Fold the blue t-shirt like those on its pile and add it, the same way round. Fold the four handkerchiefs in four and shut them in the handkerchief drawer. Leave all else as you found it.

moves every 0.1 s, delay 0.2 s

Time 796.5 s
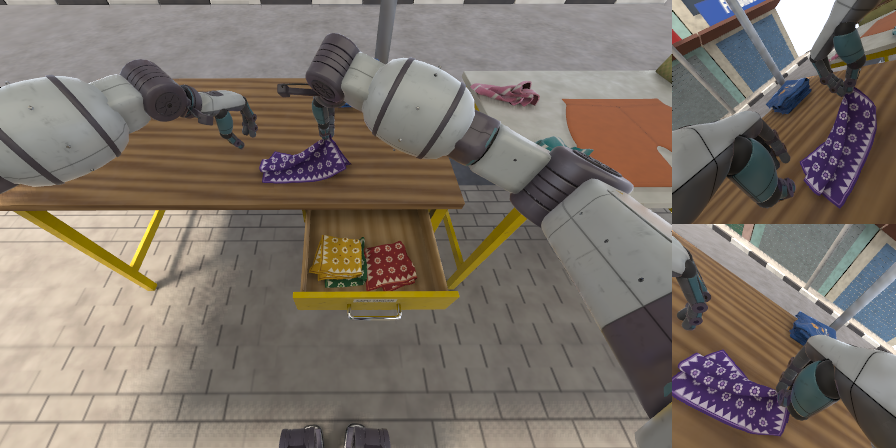C556 R497613407500600499496501600000t522556650i529568653m506569653e597580324 L440617406510598515456518412026t521465653i530419655m505419654e354562284 E500556

L493502500506515497500
L492504499506515497500
L493503499505516497500t500502500i500498500m500498500
L495504500504515495500
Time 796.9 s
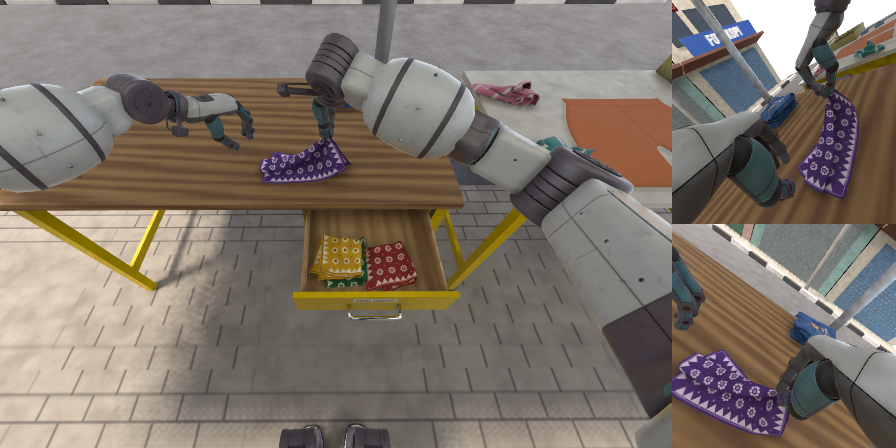C556 R497613407500600499496501600000t522556650i529568653m506569653e597580324 L437618405518596520439526426026t521465653i530419654m505419654e351561280 E500556

L498507500504514492500
L499508500504514491500
L500508500503515491500i500499500
L501507501503515492500
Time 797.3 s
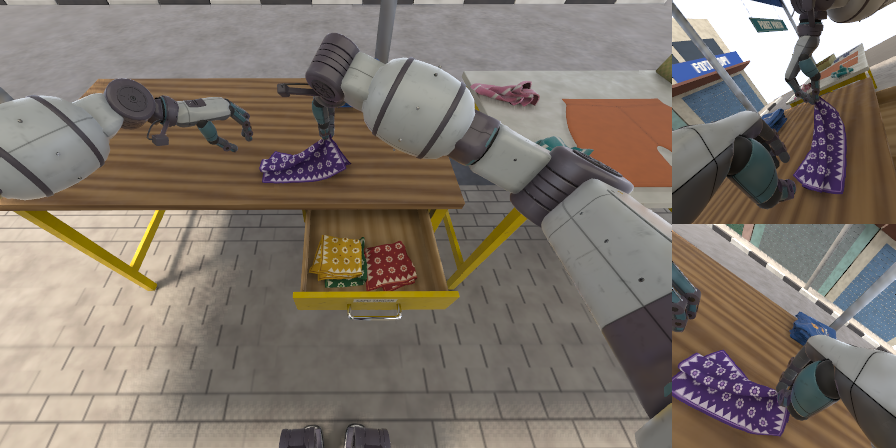C556 R497613407500600499496501600000t522556650i529568653m506569653e597580324 L435620405530593521427537442030t521467653i530417654m505417654e352567278 E500556

L500508501503514492500
L500508501503514492500e517519511
L501508500503514491500e519518514
L501508501503514491500e521517517
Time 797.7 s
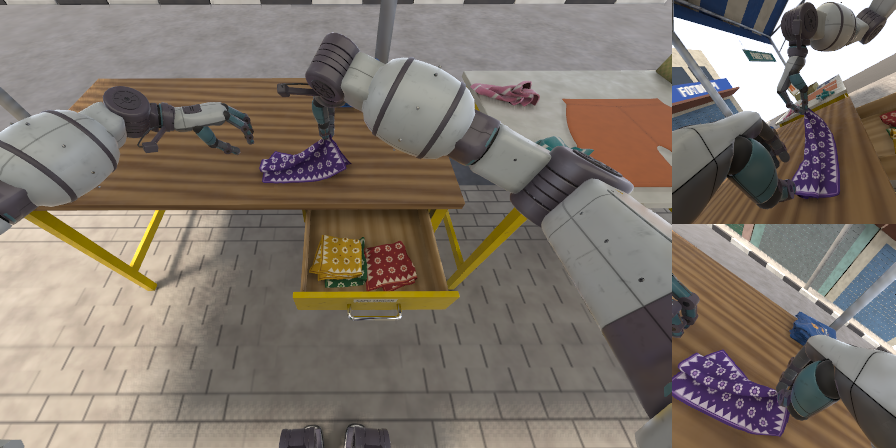C556 R497613407500600499496501600000t522556650i529568653m506569653e597580324 L436622405545587518422548460030t521467653i530417654m505417654e357577280 E500556

L501509501503514492500
L501508501503515492500
L501509501503515492500
L501509501503515492500
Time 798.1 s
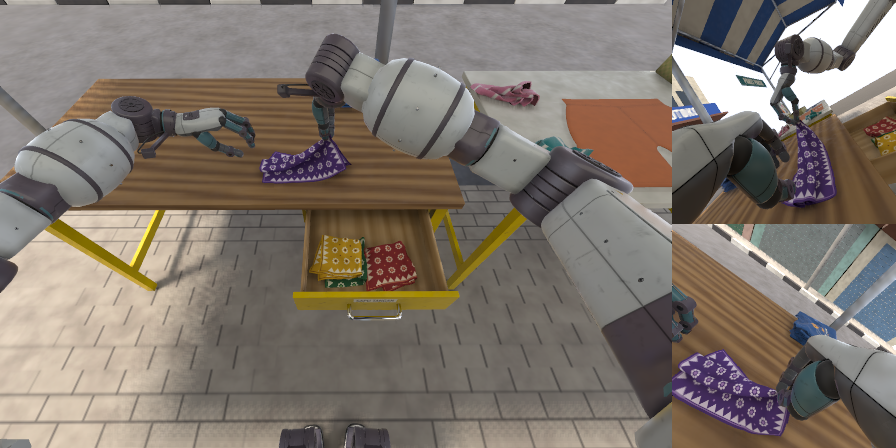C556 R497613407500600499496501600000t522556650i529568653m506569653e597580324 L437625405559580513423560479030t521467653i530417654m505417654e365585287 E500556

L503510501502513493500
L512519502501509496500
L520528502
L517522501e511506506
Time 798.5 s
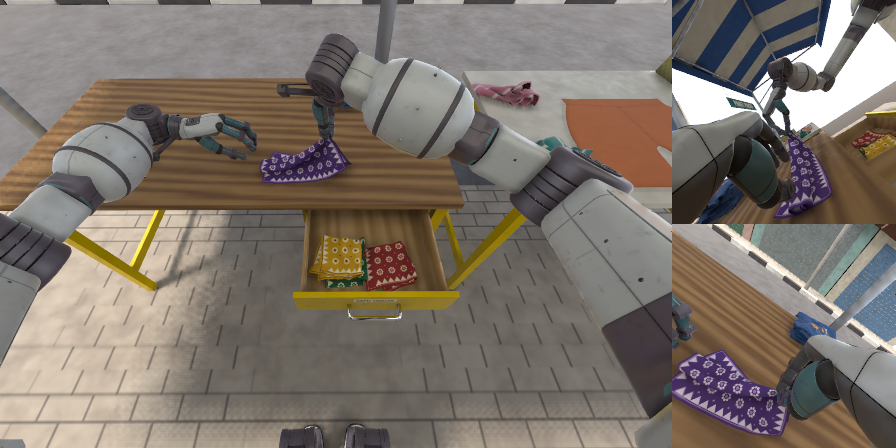C556 R497613407500600499496501600000t522556650i529568653m506569653e597580324 L438629405570571504429570497030t521467653i530417654m505417654e377589296 E500556

L507508500e501500501
hold
hold
hold
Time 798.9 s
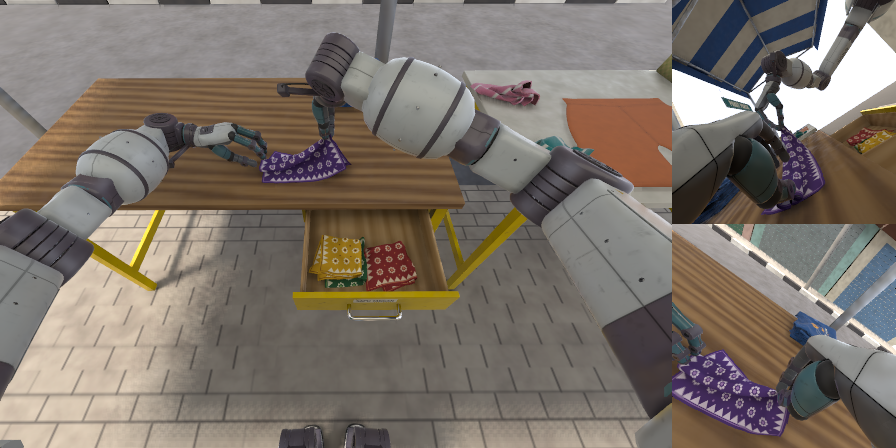C556 R497613407500600499496501600000t522556650i529568653m506569653e597580324 L443635405570572502428570498030t521467653i530417654m505417654e383592300 E500556

hold
hold
hold
hold
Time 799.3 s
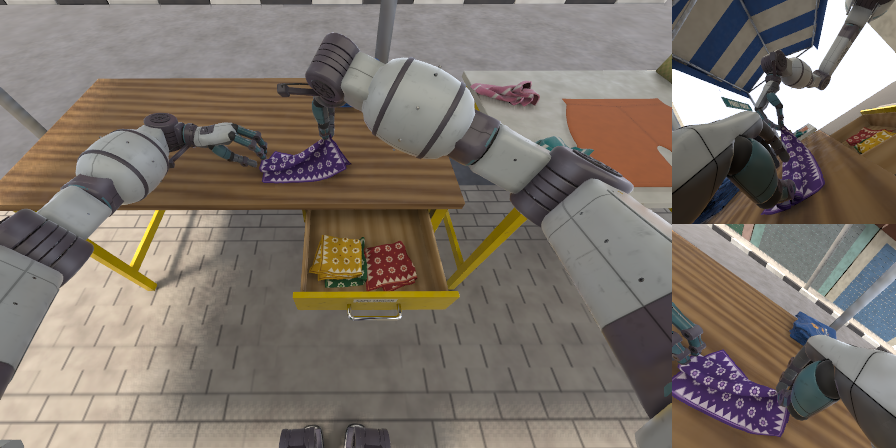C556 R497613407500600499496501600000t522556650i529568653m506569653e597580324 L443636405570572502428570498030t521467653i530417654m505417654e383592300 E500556

hold
L500498500499494503500t500503500i500498500m500497500
L500496500498489506500t500506500i500494500m500494500
L499494499497487507500t500509500i500491500m500491500
L500492499497486507500t500510500i500490500m500490500
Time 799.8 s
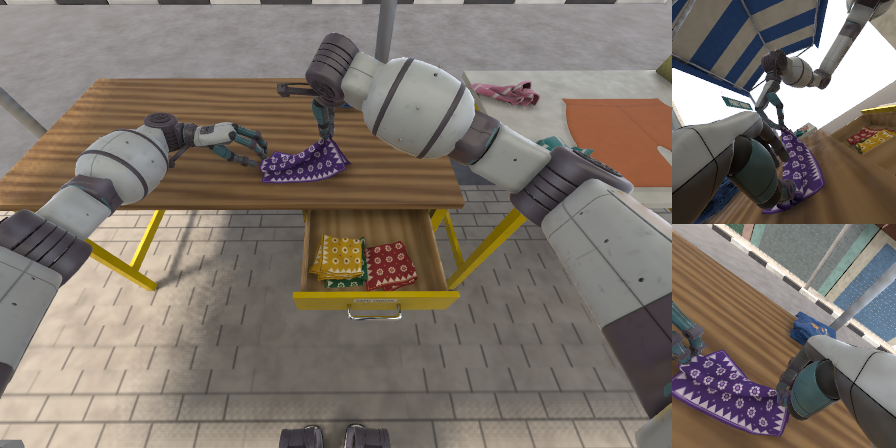C556 R497613407500600499496501600000t522556650i529568653m506569653e597580324 L444635405568573504427568495031t521468653i530416654m505416654e381592298 E500556

L501493499498486507500
L501494499498486507500
L501494500498486507500e476485482
L500494499498486507500e478481485
